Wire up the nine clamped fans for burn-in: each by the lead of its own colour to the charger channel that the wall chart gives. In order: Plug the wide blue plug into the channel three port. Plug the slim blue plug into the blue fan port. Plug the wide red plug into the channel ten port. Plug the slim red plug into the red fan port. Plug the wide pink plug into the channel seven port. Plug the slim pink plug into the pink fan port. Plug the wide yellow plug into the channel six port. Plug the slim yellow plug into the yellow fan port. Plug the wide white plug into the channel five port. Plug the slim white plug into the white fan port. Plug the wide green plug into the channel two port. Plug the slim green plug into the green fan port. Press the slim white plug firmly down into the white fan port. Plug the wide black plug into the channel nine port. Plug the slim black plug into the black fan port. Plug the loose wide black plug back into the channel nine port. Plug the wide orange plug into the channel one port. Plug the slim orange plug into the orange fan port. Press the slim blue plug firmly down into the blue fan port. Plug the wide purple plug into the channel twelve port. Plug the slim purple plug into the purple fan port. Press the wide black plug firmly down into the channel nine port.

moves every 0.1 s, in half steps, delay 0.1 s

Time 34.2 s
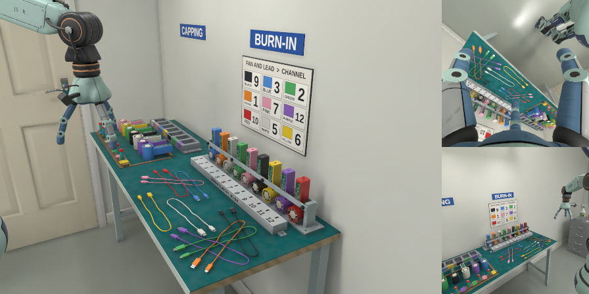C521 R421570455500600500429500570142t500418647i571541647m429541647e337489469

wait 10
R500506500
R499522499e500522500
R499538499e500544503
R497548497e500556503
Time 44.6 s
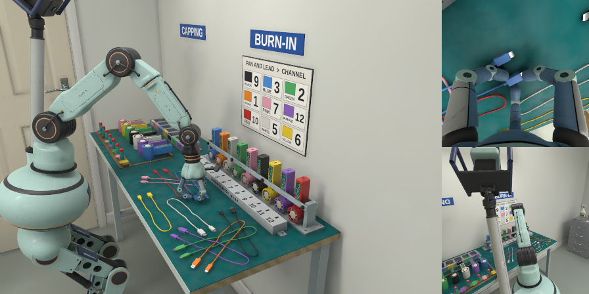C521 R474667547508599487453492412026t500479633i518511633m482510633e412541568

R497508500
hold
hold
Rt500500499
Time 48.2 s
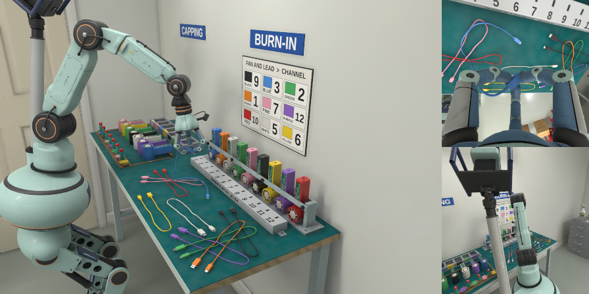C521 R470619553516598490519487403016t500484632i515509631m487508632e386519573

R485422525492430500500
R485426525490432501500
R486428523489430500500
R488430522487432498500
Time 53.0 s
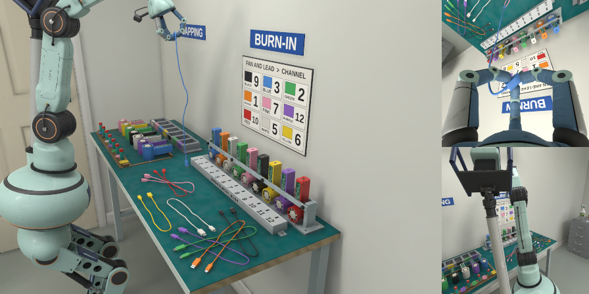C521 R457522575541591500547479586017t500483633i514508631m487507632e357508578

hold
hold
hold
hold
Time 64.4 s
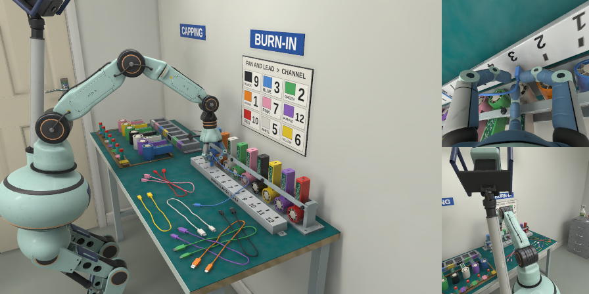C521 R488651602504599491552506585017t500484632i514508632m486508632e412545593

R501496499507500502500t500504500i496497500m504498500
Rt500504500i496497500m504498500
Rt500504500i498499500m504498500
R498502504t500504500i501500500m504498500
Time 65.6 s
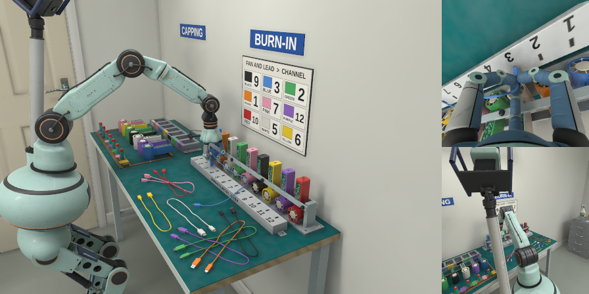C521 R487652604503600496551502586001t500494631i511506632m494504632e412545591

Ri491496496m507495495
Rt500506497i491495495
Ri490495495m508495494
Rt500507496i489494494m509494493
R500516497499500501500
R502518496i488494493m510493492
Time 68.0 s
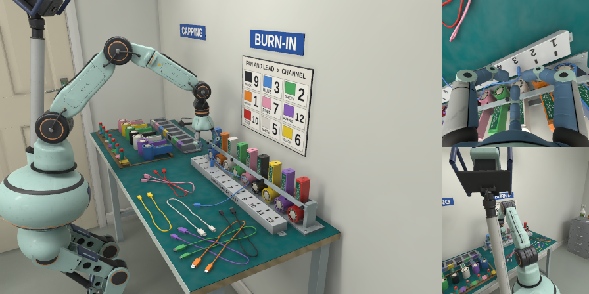C521 R477635600503600496544502590024t500480633i518510632m483510633e400531587

R491494372500460503500
R510508369500458503500
R515510369499456501500
R517512368500456500500
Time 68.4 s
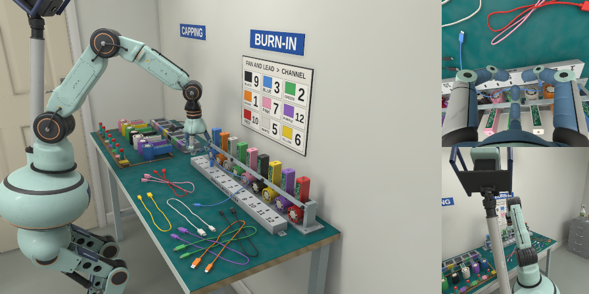C521 R473632574503600498517502599024t500480633i518510632m483510633e396526578

R518518369500458500500
R516542379500460500500
R514566400499466499500
R510580434499474499500
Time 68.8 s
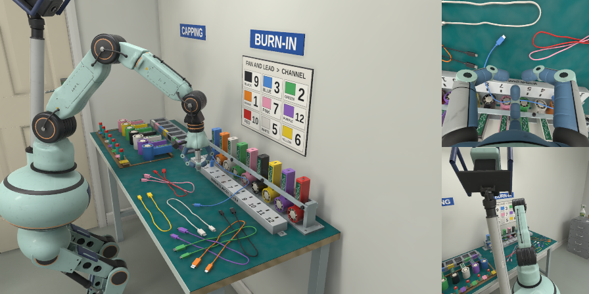C521 R477637547503600500485501599024t500480633i517510632m483510633e402531566

R504584466499480499500
R502570490
R501550499
R500528500
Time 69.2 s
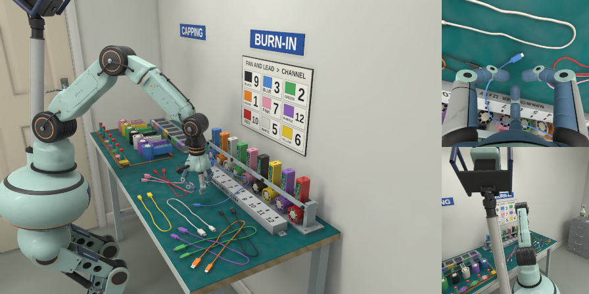C521 R478654537503600500470501595024t500480633i517510632m483510633e410540560

hold
hold
hold
R492520494500498500500
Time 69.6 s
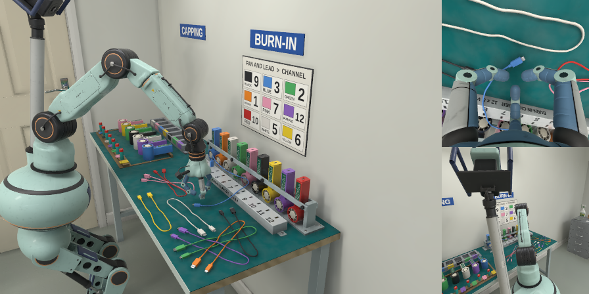C521 R478658537504600500471502596024t500480633i517510632m483510633e411541560

R482540487500496500500
R486540488500496500500
R496530496
R500520500
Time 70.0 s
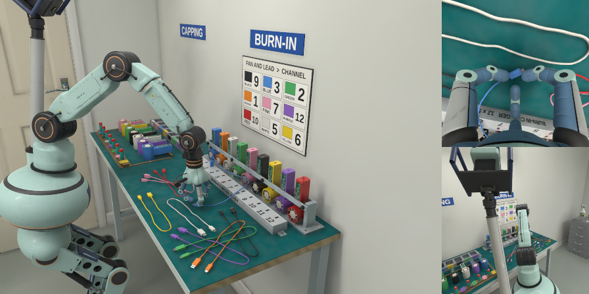C521 R476665535504600500468501595024t500480633i517510632m483510633e413544558

R500512500
R499508501
R500506500
hold
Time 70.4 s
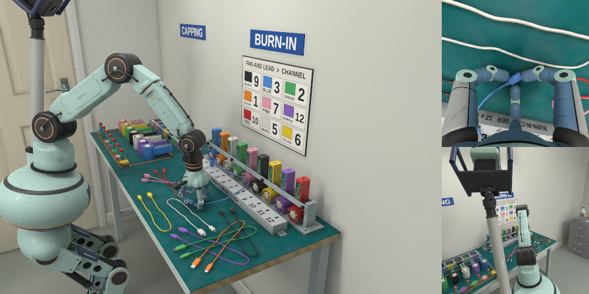C521 R476667535504600500468502595024t500480633i517509632m483510633e414545558

hold
R500504500t500506500i501501502m505498500
Ri501501501
Rt500505500m505497500
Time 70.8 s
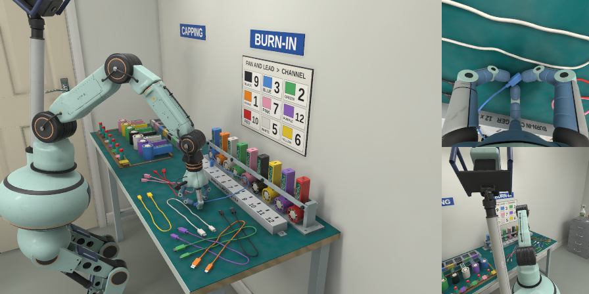C521 R475667535504600500468502595023t500481633i517510631m484509633e414545558

R501504499t500499500m505497500
Rt500500499m501499499
Rt500503498i497498499m503498497
Rt500506497i495497498m505497496
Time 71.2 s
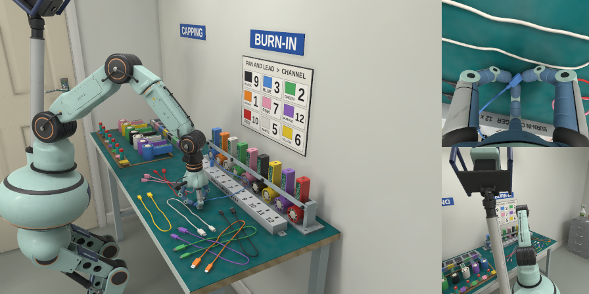C521 R476667535504600500468502595018t500484633i518510631m488507633e414545558

Ri494496498m505496496
Rm505496496
R501496501
R501486501
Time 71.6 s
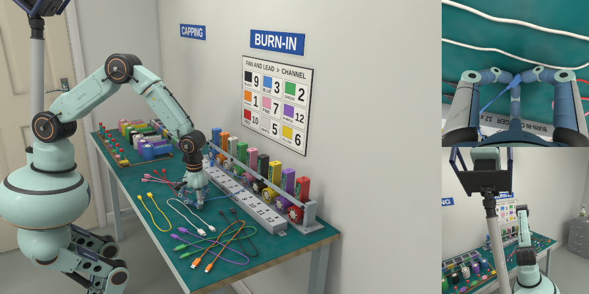C521 R475667535504600500468501595015t500486632i516509631m488507632e414545558

R500476500
R500466500
R500464500t500503498i499499498m503498498
R501470499
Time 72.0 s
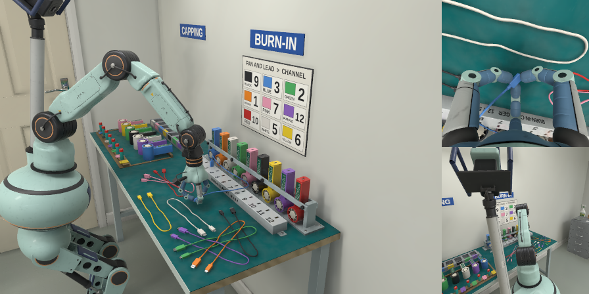C521 R476662535504600500468502595014t500486632i515509631m489507632e412543559

R500482500m503497498
Ri498498499
R500500500
hold
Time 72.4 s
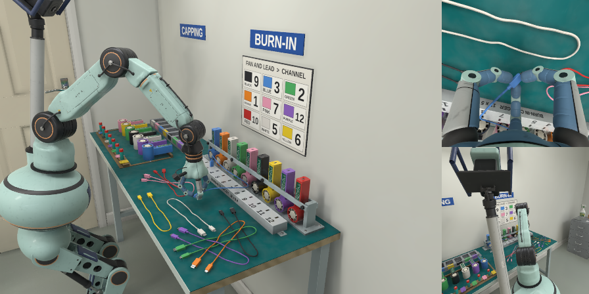C521 R476658535504600500468502595015t500486632i516509631m489508632e410540559

R500496500i497498498
R500478500500502500500m503496498
R500454500499506499500
R499426501497508497500
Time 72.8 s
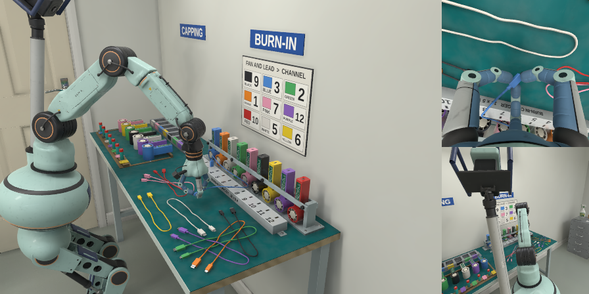C521 R476655535504600499469502595015t500486632i516509631m488507632e410540559

R495406510496512496500
R485394530497516494500
R472396555496520493500t500504498i496497498m504496497
R457420583495522491500i496497497m505495496
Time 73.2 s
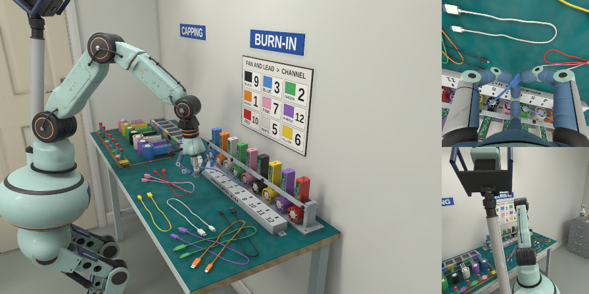C521 R473634540508600496480505598015t500486632i516509631m488507632e400529564

R449448604495524491500t500505497i495497497m506495496
R443462612498526491500
R441468616498526489500
R440470615498528489500
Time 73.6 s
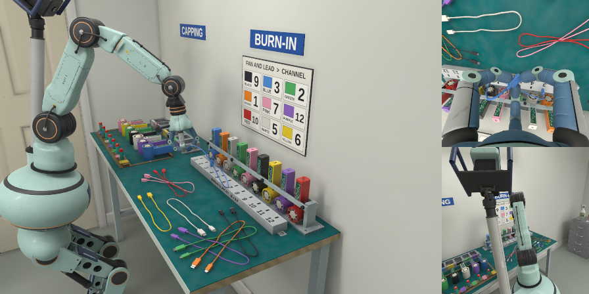C521 R462623562515598490499510600014t500486632i515509631m489507632e382517575

R441470616498528489500
R443470618499528487500
R448472621499528487500
R474476622499526487500
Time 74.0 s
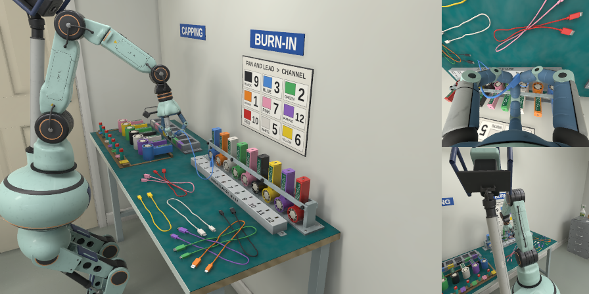C521 R450616587522596484521511597014t500486632i515509631m489507632e365511581

R506480622502526487500
R549488612502526487500
R582496598502524487500
R601500589502522487500
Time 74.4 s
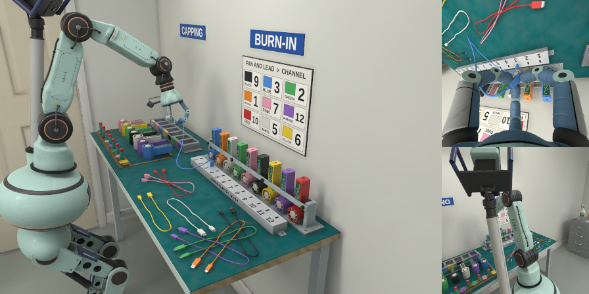C521 R455612612528594479541508591014t500486632i515509631m489507632e367512586

R606502582502518487500
R607506578502516487500
R606514574502514487500i496496497m505495497
R591528560500508492500
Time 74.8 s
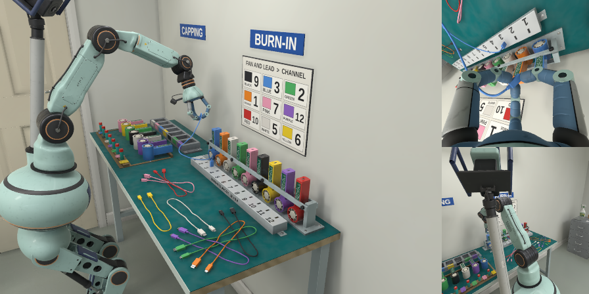C521 R477612629533591475554504584014t500486632i515509631m489507632e386524599

R570542547
R547546530
R523542514
R511526503
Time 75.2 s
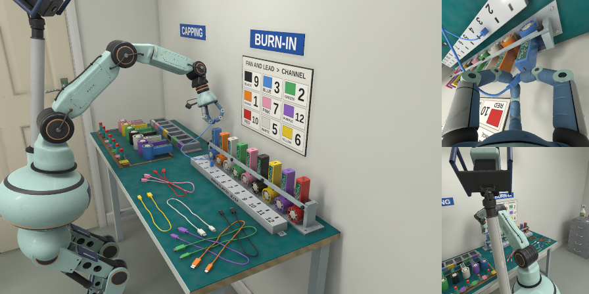C521 R490621638534590474556503583014t500486632i516508631m488506632e399539608

R504510499501500499500
hold
R500500500
hold
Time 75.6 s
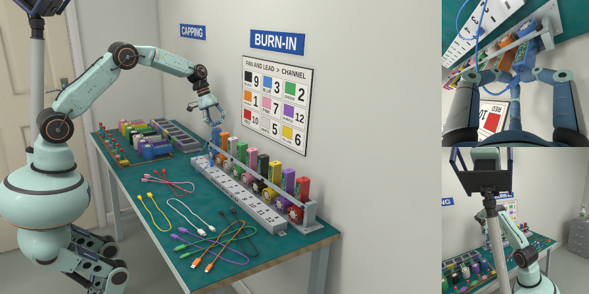C521 R491623638535590475556502583014t500486632i516508631m488506632e400540609

hold
hold
hold
R507506499501500499500
R513512499
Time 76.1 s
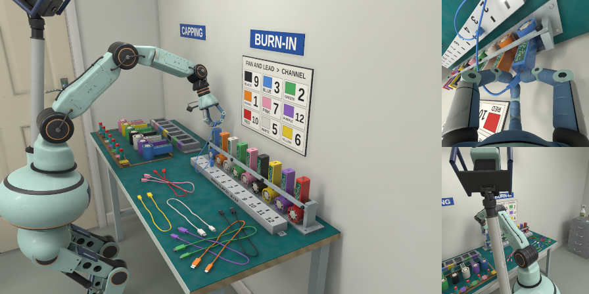C521 R491623638535590475556502583014t500486632i516508631m488506632e400540609

R513512499
R507510499
R501506499498500504500
R499502499497500508500
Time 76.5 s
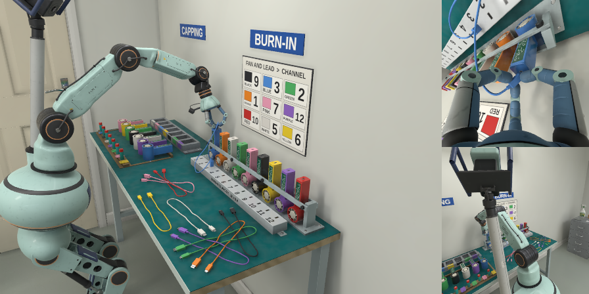C521 R494625638535590475556501583014t500486632i515508631m488506632e402542609

R499502501498498515500i496499498m505496496
R498500504499498523500t500503498i498500499m503497497
R498498510500498524500i499499499
R498498513505500523500i498498498m505497497
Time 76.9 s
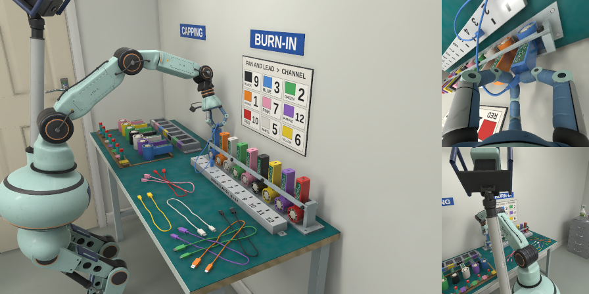C521 R493625638525593474555508583014t500486632i514509631m487506632e405547610

R497498511509500519500t500504498i498498499m506496497
R498498510511500515500i498499499
R495496510511500512500i499500500m504496497
R495498510511500509500m505496497
